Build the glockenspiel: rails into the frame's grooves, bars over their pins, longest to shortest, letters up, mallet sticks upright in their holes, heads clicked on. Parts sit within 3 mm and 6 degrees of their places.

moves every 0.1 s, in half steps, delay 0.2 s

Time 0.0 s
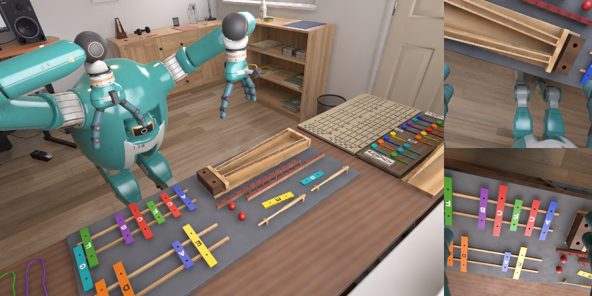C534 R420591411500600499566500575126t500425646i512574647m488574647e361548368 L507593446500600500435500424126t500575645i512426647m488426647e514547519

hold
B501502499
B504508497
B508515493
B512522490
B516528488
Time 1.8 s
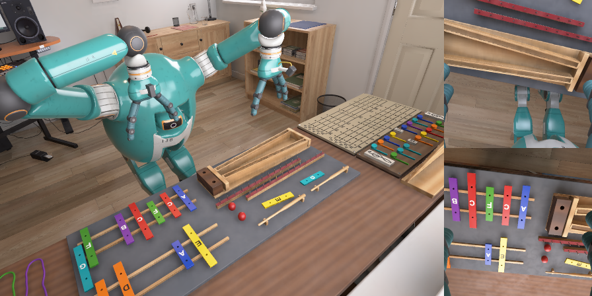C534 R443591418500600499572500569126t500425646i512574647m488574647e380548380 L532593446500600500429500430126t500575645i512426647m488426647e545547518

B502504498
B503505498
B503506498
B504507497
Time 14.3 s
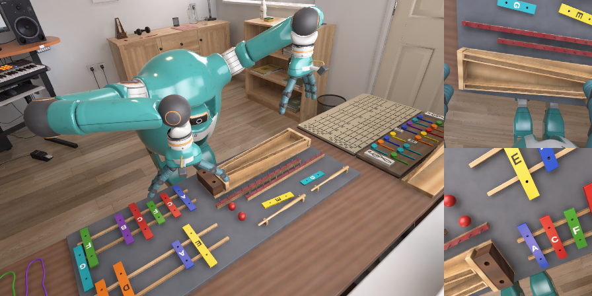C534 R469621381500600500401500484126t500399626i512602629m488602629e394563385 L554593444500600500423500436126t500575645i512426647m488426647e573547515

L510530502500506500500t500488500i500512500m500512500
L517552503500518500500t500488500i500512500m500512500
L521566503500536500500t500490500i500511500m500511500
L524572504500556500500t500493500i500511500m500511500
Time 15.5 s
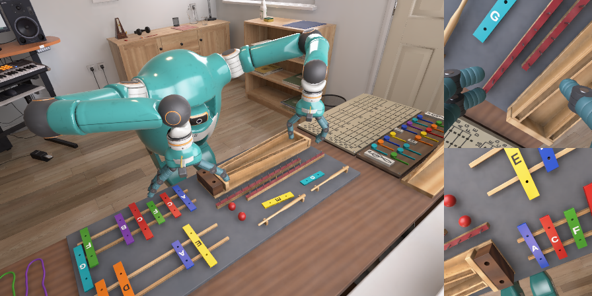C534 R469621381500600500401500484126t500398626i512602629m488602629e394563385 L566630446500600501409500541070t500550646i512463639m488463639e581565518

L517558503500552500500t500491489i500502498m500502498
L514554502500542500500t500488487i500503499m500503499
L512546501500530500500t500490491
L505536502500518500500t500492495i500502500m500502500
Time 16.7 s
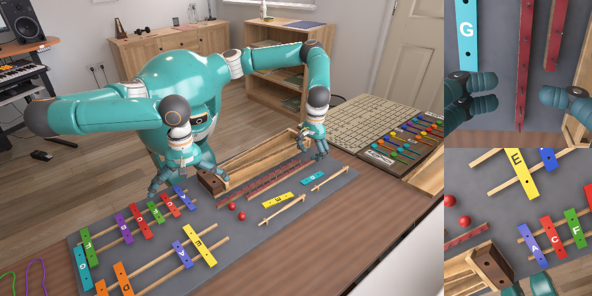C534 R469621381500600500401500484126t500398626i512602629m488602629e394563385 L571649447500600500444500583035t500527629i512475630m488475630e583575518

R500500500 L508546512t500496500
L502536504t500497500i500505500m500505500
L500526500t500497500i500505500m500505500
L500518500t500497500
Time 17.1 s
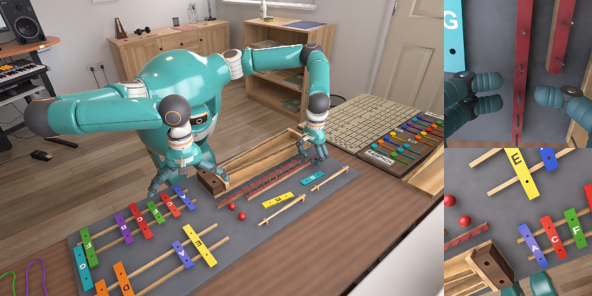C534 R469621381500600500401500484126t500398626i512602629m488602629e394563385 L572657449500600501444499583026t500523630i512479630m488479630e584578520

L500510500t500497500i500505500m500505500
Lt500496499i500505500m500505500
Lt500496499i500505500m500505500
Lt500496500i500505500m500505500
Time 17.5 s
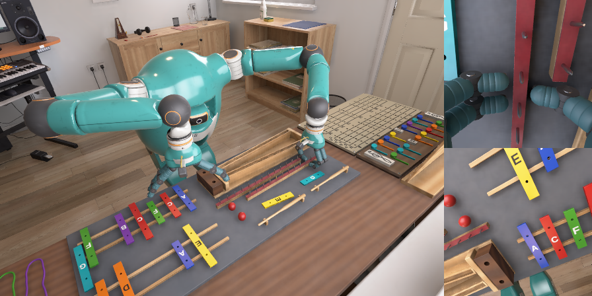C534 R469621381500600500401500484126t500398626i512602629m488602629e394563385 L572661449500600500444500583019t500520630i512484630m488484630e584580519

Lt500496500i500505500m500505500
Lt500496500i500505500m500505500
Lt500499499i500501499m500501499
L500500500t500495496i500504497m500504497
Lt500490494i500507495m500507495
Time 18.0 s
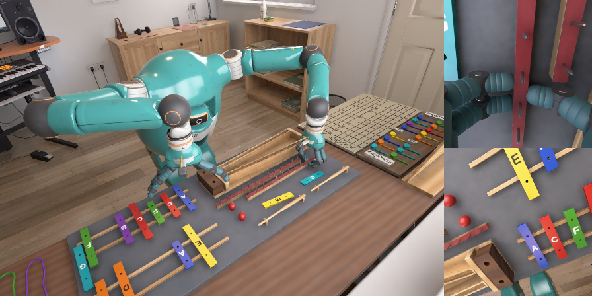C534 R469621381500600500401500484126t500398626i512602629m488602629e394563385 L572660449500600500444500583009t500516630i512490631m488490631e584580519

Lt500490494i500508495m500508495
Lt500489494i500509495m500509495
L500496500
L500482500499500503500
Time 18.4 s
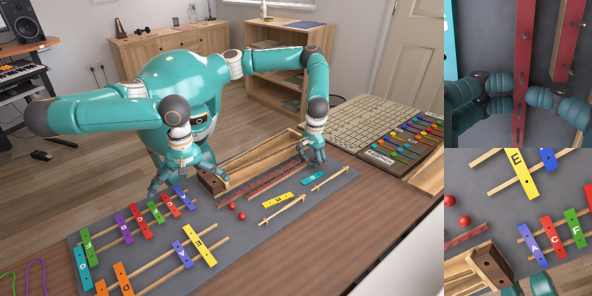C534 R469621381500600500401500484126t500398626i512602629m488602629e394563385 L572661449500600500444500583007t500514628i512490630m488490630e584580519

L497464504498500505500
L488454512497502504500
L476452525498504501500e502470528
L464456537500504500500e499470531
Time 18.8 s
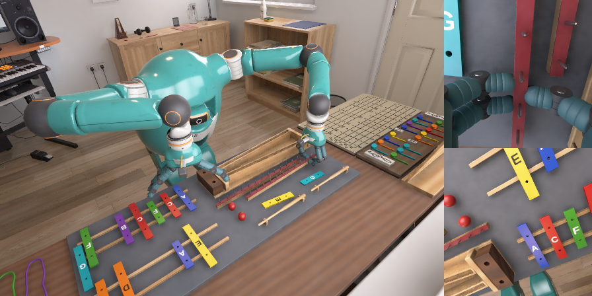C534 R469621381500600500401500484126t500398626i512602629m488602629e394563385 L572657449498600500443499582007t500514629i512490630m488490630e584579521

L456464547501504502500e499474536
L452476549501506502500
L457486545
L467498533
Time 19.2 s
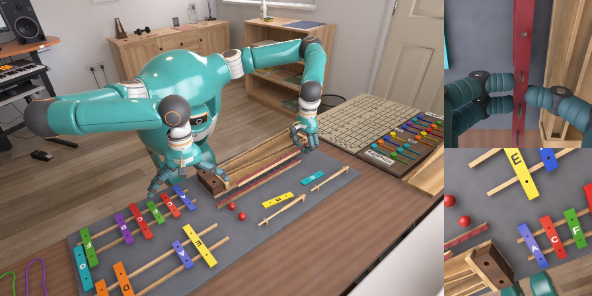C534 R469621381500600500401500484126t500398626i512602629m488602629e394564385 L565647457498600499446500584007t500514629i512490630m488490630e584573528

L477508522501502502500
L489508510
L497504504
hold
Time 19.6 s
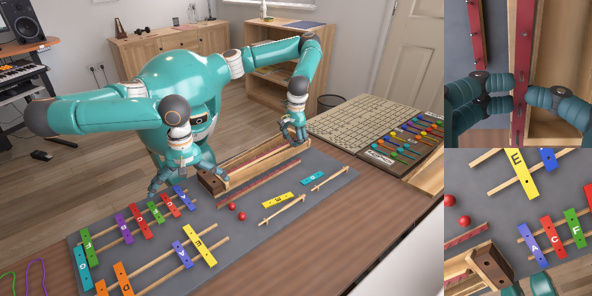C534 R469621381500600500401500484126t500398626i512602629m488602629e394563385 L557646464498600499448499585007t500514629i512490630m488490630e585572533

hold
L497504499497500504500
L497510499494500505500
L498510501494500505500
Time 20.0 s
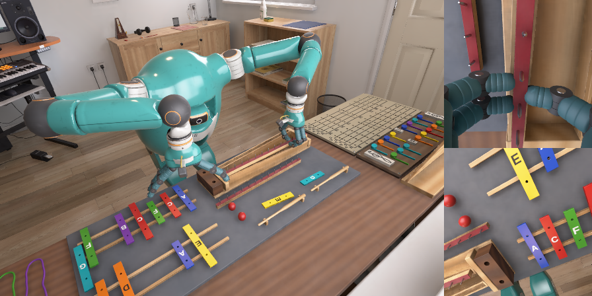C534 R469621381500600500401500484126t500398626i512602629m488602629e394563385 L557647465497600499448499586007t500514629i512490630m488490630e585572533

L497506499495500504500
L497508499497500504500
L500510500
L504510503
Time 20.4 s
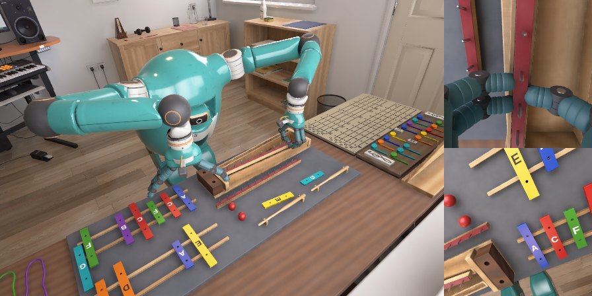C534 R469621381500600500401500484126t500398626i512602629m488602629e394563385 L556649464494600495448501586007t500514629i512490630m488490630e585573535

L506506504
L504504503499500498500
L501502502501500497500
L500502500i500510494m500509496
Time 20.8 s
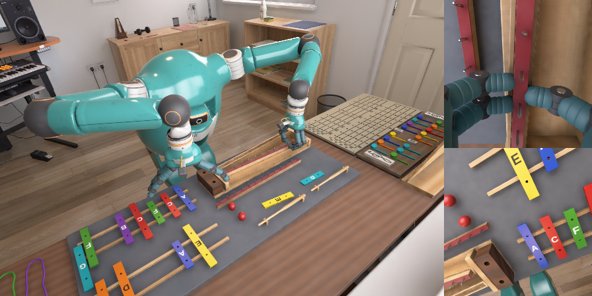C534 R469621381500600500401500484126t500398626i512602629m488602629e394563385 L557651465493600495448501586007t500514629i512490630m488490630e585574536

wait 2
L500504500500500500500t500495497i500505497m500505498
Lt500500499i500501500m500501500
L500502500t500502500i500498500m500499500
L500496500t500503500i500497500m500497500
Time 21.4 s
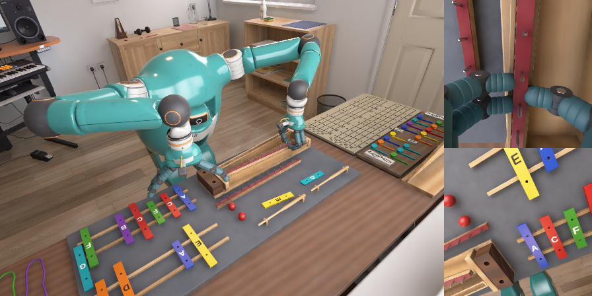C534 R469621381500600500401500484126t500398626i512602629m488602629e394563385 L557651465495600496448501586007t500514629i512490630m488491629e585574535

L500476500t500503500i500496499m500495500
L499454494502500499500t500507500i500491500m500491500
L494444474t500505500
L490450447504500500500t500503501m500494501e494478445
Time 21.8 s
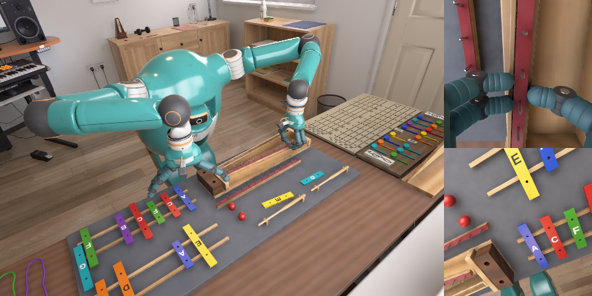C534 R469621381500600500401500484126t500398626i512602629m488602629e394563385 L557649465495600496448501586013t500518629i512488630m488488629e585573535

L485474416507498501500t500500501
L479500395509496500500
L462522387509496500500
L443530392509496500500
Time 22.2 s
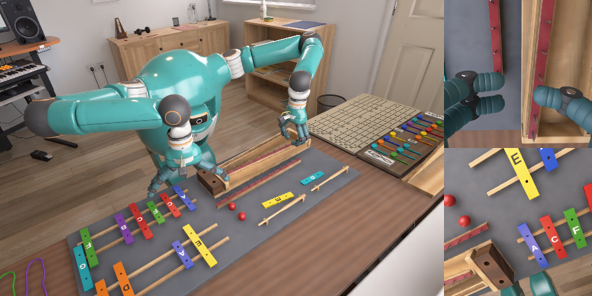C534 R469621381500600500401500484126t500398626i512602629m488602629e394564385 L555639454495600499448498585025t500522629i512480631m488480630e583570524

L423530412507498501500e453518385
L412528435507498501500
L411524456506498499500
L417522469504498500500
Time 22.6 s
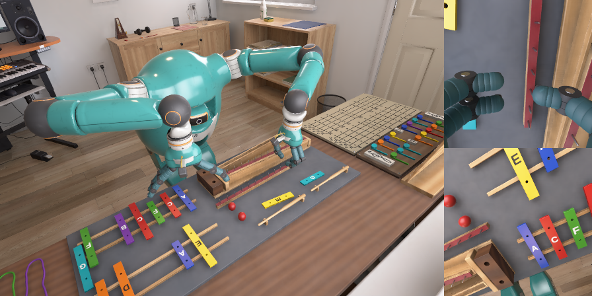C534 R469621380500600500401500484126t500398626i512602629m488602629e394564385 L543645432494600506446491584025t500522630i512480631m488480630e575575496

L429520476503498501500
L440522480503498501500
L456524486
L471522489
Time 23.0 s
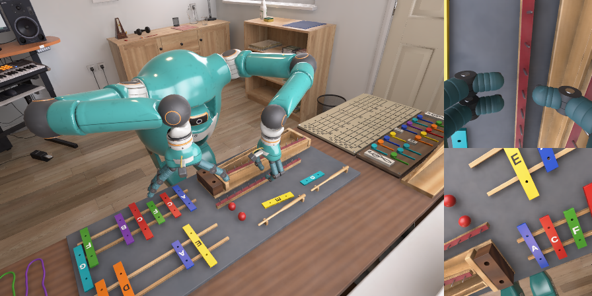C534 R469621381500600500401500484126t500398626i512602629m488602629e394564385 L525650424493599511445487582025t500522630i512480631m488480630e565578482

L487514495
hold
hold
L500500500
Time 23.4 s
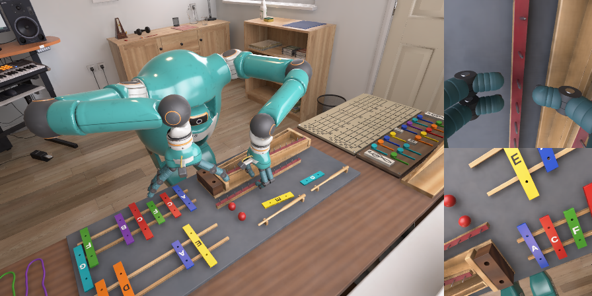C534 R469621381500600500401500484126t500398626i512602629m488602629e394564385 L518654422493599511444487582025t500522630i512480631m488480630e561581477

L500502500t500494500i500504500m500504500
L500518500501500502500i500505500m500505500
L500532500t500494500i500505500
L500532500i500505500m500505500
L500522500t500497500i500505500m500505500
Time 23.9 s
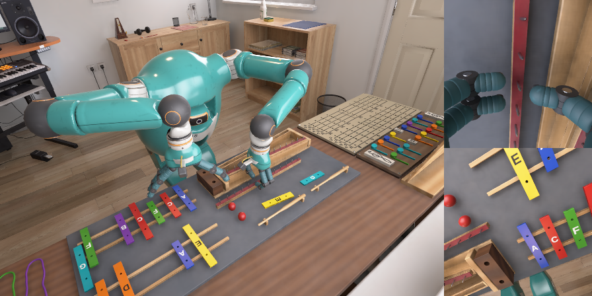C534 R469621381500600500401500484126t500398626i512602629m488602629e394564385 L518656422493599512444486582018t500518630i512482631m488483630e561582477

L500510500t500501500i500505500m500505500
Lt500503500i500505500m500505500
Lt500499498i500501499m500501499
Lt500493496i500503498m500503498
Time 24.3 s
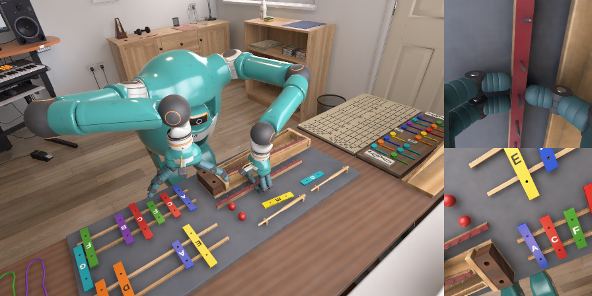C534 R469621381500600500401500484126t500398626i512602629m488602629e394564385 L518661422492599512444486582010t500515630i512488631m488488630e561585476

Lt500488493i500505496m500505496
L500498500t500489494i500507496m500507496
L500484500t500490495i500509495m500509495e496482497
L500466500502498499500m500509496e497474499
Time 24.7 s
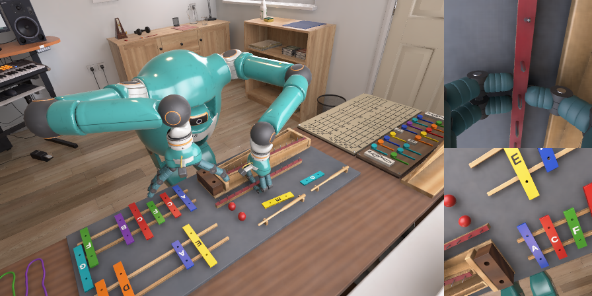C534 R469621381500600500401500484126t500398626i512602629m488602629e394564385 L518661422492599512444486582008t500514628i512489630m488489630e561585476

L501452502
L499446507499500498500
L498438519496498497500
L499438536
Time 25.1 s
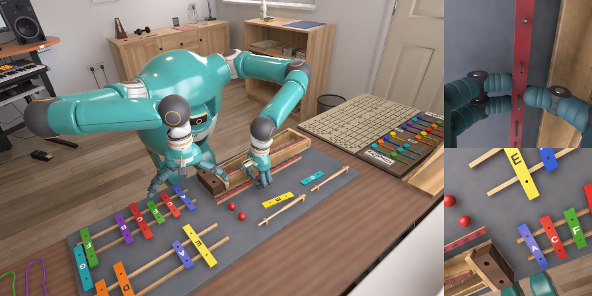C534 R469621381500600500401500484126t500398626i512602629m488602629e394564385 L518655422493599512444486581007t500513628i512489630m488489630e561581477

L499448558497498499500
L497464579496496497500
L496484590498496496500e535474554
L495498593498496496500e532480554
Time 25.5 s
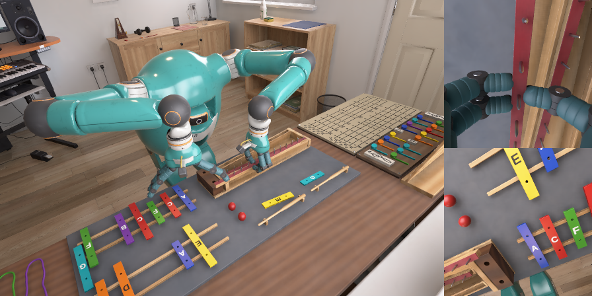C534 R469621380500600500401500484126t500398626i512602629m488602629e394564385 L518642429494599510442489581007t500513628i512489630m488489630e566573483

L495508584e527488547
L497512574499498498500
L497516563499498498500
L499518554
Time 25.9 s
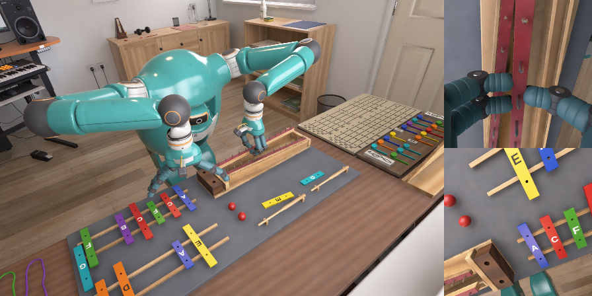C534 R469621381500600500401500484126t500398626i512602629m488602629e394563385 L517640446496600507440492580007t500513628i512489630m488489630e573568495

L499522536500498500500t500491496m500509494
L500526518
L499518507
hold
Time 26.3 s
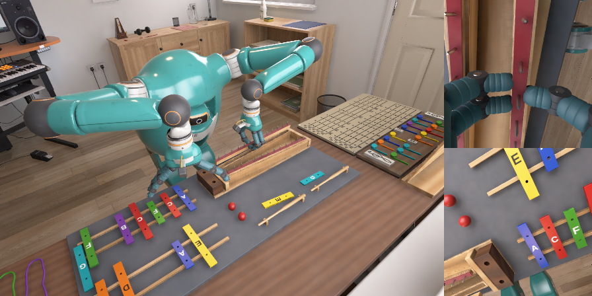C534 R469621381500600500401500484126t500398626i512602629m488602629e394563385 L517644460497600506439494579007t500513628i512489630m488489630e576569501

hold
L498504501496500497500
L497506499494500496500
L497506499494500496500
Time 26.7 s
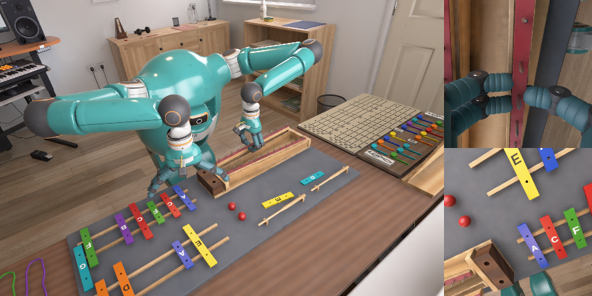C534 R469621381500600500401500484126t500398626i512602629m488602629e394563385 L517647461497600506439494579007t500513628i512489630m488489630e577571501

L497506499
L497508499497500499500
L500510500
L504508503
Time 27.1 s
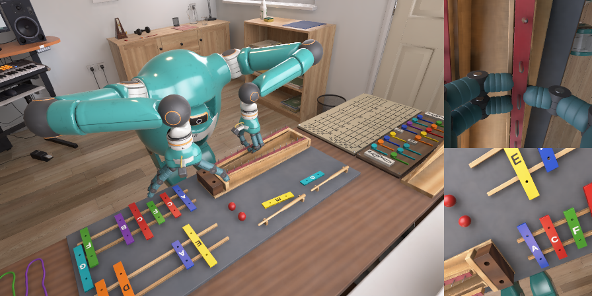C534 R469621381500600500401500484126t500398626i512602629m488602629e394563385 L516648461500600502438498579007t500513628i512489630m488489630e576571500

L506506504
L504504503502500499500
L500504500501500497500
L500506500501500497500
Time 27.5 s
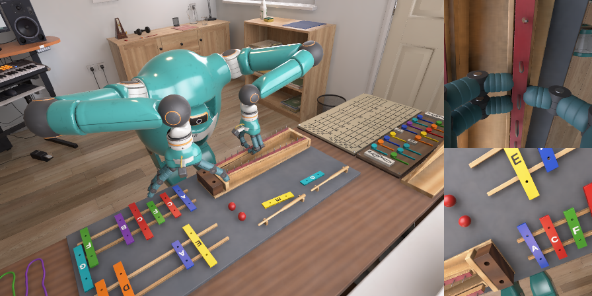C534 R469621381500600500401500484126t500398626i512602629m488602629e394563385 L517650461500600501438499579007t500513629i512489630m488489630e577572500

hold
L500502500502500499500
hold
hold
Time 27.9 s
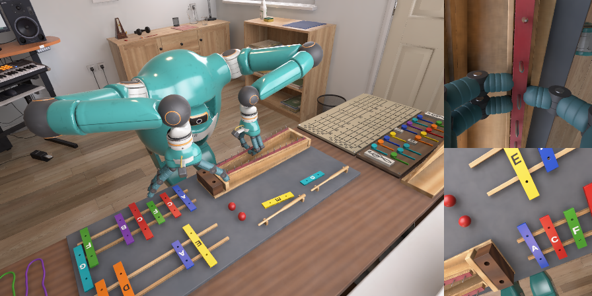C534 R469621381500600500401500484126t500398626i512602629m488602629e394563385 L517651461501600502438499579007t500513629i512489630m488489630e576573499

R521506501 L500504500t500495498i500505498m500505497
R544512499499504498500 Lt500499500i500501500m500501500
R562516500500516496500 L500502500t500502500i500499500m500499500
R571520500501528493500 L501496502t500503500i500497500m500497500
